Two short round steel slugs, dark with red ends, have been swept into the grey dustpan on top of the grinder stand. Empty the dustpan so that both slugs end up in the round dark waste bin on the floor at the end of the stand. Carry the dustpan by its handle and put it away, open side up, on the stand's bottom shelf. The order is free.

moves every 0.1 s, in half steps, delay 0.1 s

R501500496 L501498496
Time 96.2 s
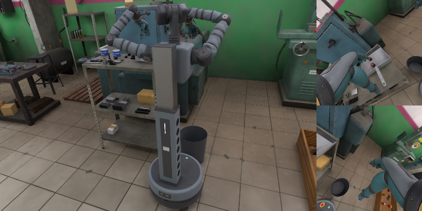C529 R551585654500600500543500590096t515488623i521606624m504606625r487607622l472604602e598549597 L470576665500600500457500410096t515512623i521394624m504394625r487393622l472396602e417571616

R501494496 L501494496
R501484496e500486502 L501484496e500484502
R501470496e500468502 L501470496e499470504
R501458496e500458502 L501458496e500458502
R501448496e496456501 L503448497e502448499
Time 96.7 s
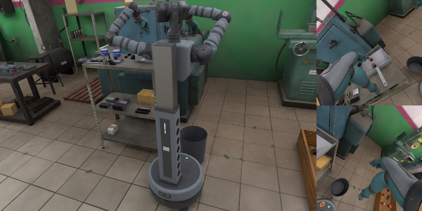C529 R551578654500600500543500590096t515488623i521606624m504606625r487607622l472604602e598543597 L470570665500600500457500410096t515512623i521394624m504394625r487393622l472396602e417564615

R500448498e496458501 L502448499e503448497
R500456498e498460501 L500456498e502456500
R501458496e500460502 L501458496e500460500
R501460496e500460502 L501460496e500462502
R501462496e500462502 L501460496e500462502
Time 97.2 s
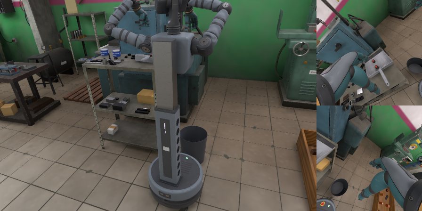C529 R551565654500600500543500590096t515488623i521606624m504606625r487607622l472604602e598532597 L470557665500600500457500410096t515512623i521394624m504394625r487393622l472396602e417551615

R503462497e500462502 L501460496e500462502
R503460497e500460502 L501460496e500460502
R501466496e501462502 L501466496e499468506
R501480496e501472504 L501478496e498480508
hold
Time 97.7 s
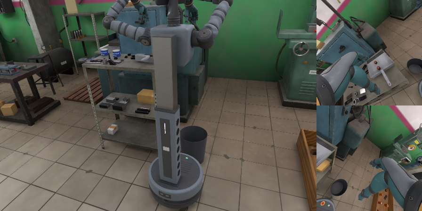C529 R551556654500600500543500590096t515488623i521606624m504606625r487607622l472604602e598522597 L470548665500600500457500410096t515512623i521394624m504394625r487393622l472396602e417543616

hold
hold
R501496496
hold
Lt502499500i500498499
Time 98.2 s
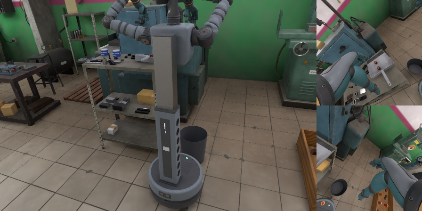C529 R551556654500600500543500590096t515488623i521606624m504606625r487607622l472604602e598521597 L470548665500600500457500410096t515512623i521394624m504394625r487393622l472396602e417543616

Lt527482502i501494497m500494499r500498500
Lt554452492i503477487m500480496r499489496l498497498
Lt556424473i505467478m500466488r497476488l495493495
Lt524412455i505467475m500467484r496472483l491486489
Lt488429459i503479480m501479486l490484486
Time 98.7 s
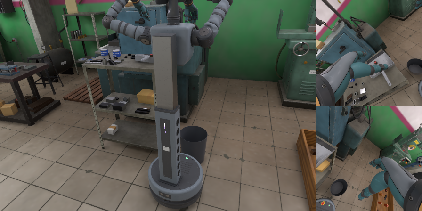C529 R551556654500600500543500590096t515488623i521606624m504606625r487607622l472604602e598521597 L470548665500600500457500410070t577453608i525371611m504366618r486375614l469393601e417543616

Lt478459475i501492491m501490491r498488490l493489489
Lt490487490i500499498m500494494r499493494l497495494
Lt495496498i499513508m500503502r499498498
Lt501502502i498535512m500526513r501515510l501505503
Lt503504504i497552505m500551512r503541514l503523510
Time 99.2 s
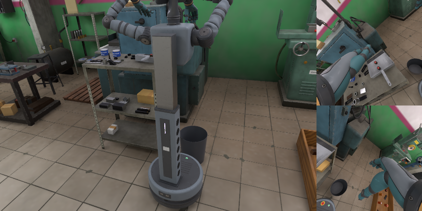C529 R551556654500600500543500590096t515488623i521606624m504606625r487607622l472604602e598521597 L470548665500600500457500410024t560399575i526367607m504353608r483359602l461381590e417543616

Lt503505504i498543495m500553501r503550507l506540506
Lt504503501i499522493m500534495r503544494l506542495
Lm500514496r501525491
Lt501501501i500503498m500507497
Ll500503498
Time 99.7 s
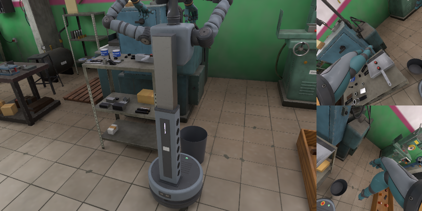C529 R551556654500600500543500590096t515488623i521606624m504606625r487607622l472604602e598521597 L470548665500600500457500410000t565403578i523418606m505413614r487421606l468430592e417543616

R507498498501502502500 L501502496500502500500
R521492499502508507500 L500506498500506498500
R535486501503512513500 L502512500499512498500
R549482502502516517500 L502518500499516498500
R560482501503520521500 L500522500499520498500
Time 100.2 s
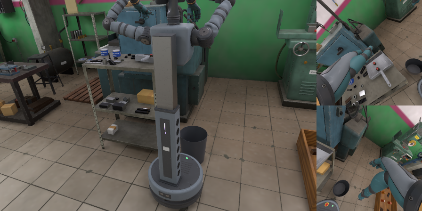C529 R558554655491600502550503586096t515488623i521606624m504606625r487607622l472604602e603523594 L470551665502600499450500413000t564404580i523420605m505416611r486422606l468431591e416548619

R566480498504524524500 L498526500497524495500
R569480497504524524500 L498528500497524495500
R571482496504524524500e520512485 L501530502497526495500e540586587
R574484494506526524500e534520463 L501532502497526495500e529566549
R573486488506524524500 L498536500497526495500e513550514
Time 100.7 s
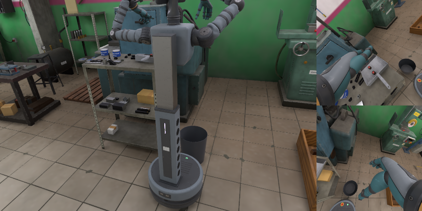C529 R576549656470595510567514573096t515488623i521606624m504606625r487607622l472604602e614529585 L470559667507600495431501428000t564404580i523420605m505416611r486422606l468431591e423568637

R573488482506524524500 L497534497499526496500e504542499
R575490482506526524500 L497534497499526496500e506538500
R575492482507524522500 L498534500498526493500e508536500
R575496480505524522500 L498534501498524493500e507534498
R574498476504524524500 L498536501497524495500e505530495
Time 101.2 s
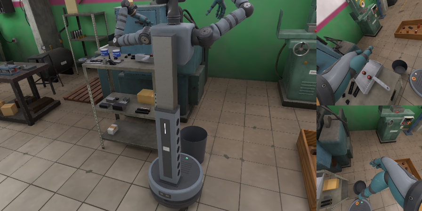C529 R596546652453585524578527557096t515488623i521606624m504606625r487607622l472604602e622536574 L470569667511599491416505446000t564404580i523420605m505416611r486422606l468431591e425580637

R573500471506524524500 L498536501497526495500e505528495
R574500469509526523500 L498536500500526494500e506528493
R575502466507526522500 L498538500500526494500e502526490
R573504463506524524500 L498538500498526493500e499520487
R570508460507524522500 L498538501498526491500e496514484
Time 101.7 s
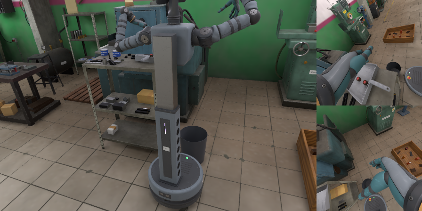C529 R614546645443572540581541541096t515488623i521606624m504606625r487607622l472604602e626542563 L469579668514598487406509467000t564404580i523420605m505416611r486422606l468431591e426587635

R569510458507526522500 L496540501498526491500e494510484
R570512454507526522500 L494540500500524494500e493506486
R568514451509524523500 L496540499500524494500e493502486
R565516448509524523500 L496542499498526491500e493498488
R563520446507526522500 L496544501498526491500e492494490
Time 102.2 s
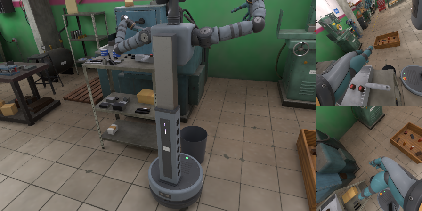C529 R635549633441553561578558524096t515488623i521606624m504606625r487607622l472604602e628552548 L468591668518596480402517493000t564404580i523420605m505416611r486422606l468431591e424589630

R562522444507526522500 L496542501500524492500e491490494
R559522441509526521500 L494542500500524492500e491486496
R555524438509526521500 L494542500500524492500e492482500
R553526437507524520500 L494542500500524492500e491476502
R550528434507524520500 L494540499500522492500e492472506
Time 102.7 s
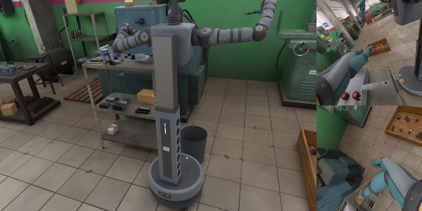C529 R652555617449536578568572511096t515488623i521606624m504606625r487607622l472604602e625561535 L467603669520595475404525515000t564404580i523420605m505416611r486422606l468431591e422586629

R545528435509524521500 L494536499500520494500e494470507
R538526440508522518500 L494532499500518494500e496468509
R530524446506520516500 L496528501500516494500e500474515
R525522451505518512500 L496526501499514496500e503480513
R521518458506514510500 L496522499499510496500e505494512
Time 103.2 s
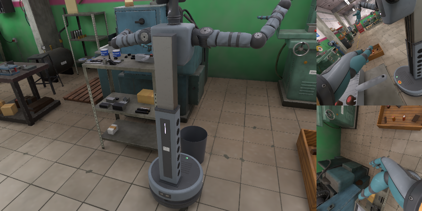C529 R662561603460523589557582504096t515488623i521606624m504606625r487607622l472604602e621566527 L466611669521593471409530530000t564404580i523420605m505416611r486422606l468431591e421579631

R515514467504512509500 L496518499501508496500e508508510
R508510475502508507500 L497514497501508496500e508512508
R503504486 L499508498
L499502498
hold
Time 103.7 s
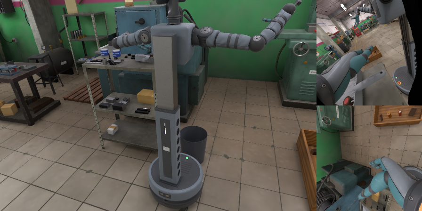C529 R666564597466519592553585502096t515488623i521606624m504606625r487607622l472604602e619569522 L466615669522593469412533535000t564404580i523420605m505416611r486422606l468431591e422580633

hold
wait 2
R497498497 L497500495
hold
hold
L499498498
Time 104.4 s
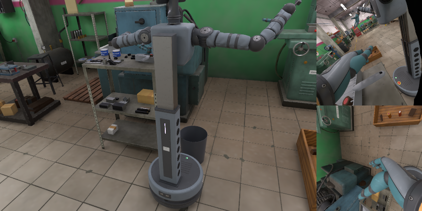C529 R666564597466519592553585502096t515488623i521606624m504606625r487607622l472604602e619569522 L466615669522593469412533535000t564404580i523420605m505416611r486422606l468431591e422579633

hold
L499500498
L499512498
L499526498
L499540498
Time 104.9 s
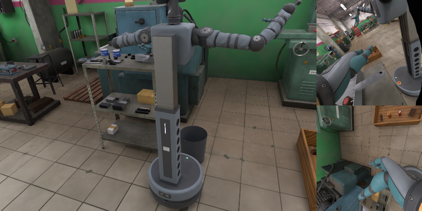C529 R666564597466519592553585502096t515488623i521606624m504606625r487607622l472604602e619569522 L466617669522593469412532535000t564404580i523420605m505416611r486422606l468431591e422581633

L499550498
L499552498
L499552498
L496548499
L494542500
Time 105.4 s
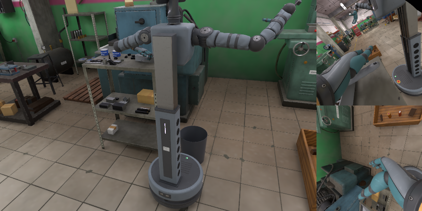C529 R666564597466519592553585502096t515488623i521606624m504606625r487607622l472604602e619569522 L466629669522592469412533535000t564404580i523420605m505416611r486422606l468431591e424587633

L489530503
L484520504
L483510504
L484504504t500501500
L487502503
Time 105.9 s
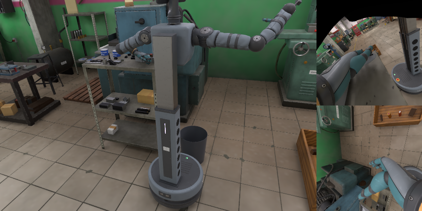C529 R666564597466519592553585502096t515488623i521606624m504606625r487607622l472604602e619569522 L463636670522593469412533535000t564404580i523420605m505416611r486422606l468431591e427590634

hold
R496498499
Li500505498m500505497r501505498
Li499518489m500519487r501518488
Li499523479m500526477r501524477
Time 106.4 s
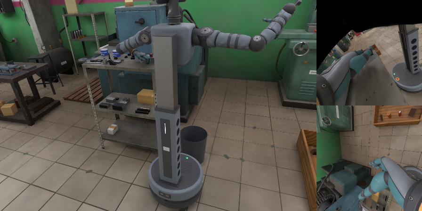C529 R666564597466519592553585502096t515488623i521606624m504606625r487607622l472604602e619569522 L462636670522593470413532536000t564405580i523423603m505420609r487425604l468431591e427590635

Li500520477m501522475r501520475
Li501502498m501502498r500502498l501505496
Lt499500501i501501498m501501498r500501498
Li500502497m500502497r500501498l501505496
Li500503496m500503496r500502497l500504498
